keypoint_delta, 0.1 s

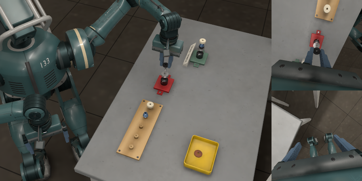R -292 956 581, 0 100 0, -92 0 -38, 110. L 126 912 932, 0 100 1, -93 0 38, 22. Base. Camera 1046, 0 76 65, 100 0 0

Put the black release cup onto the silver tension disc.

R500500500 L502508504520500494480500510
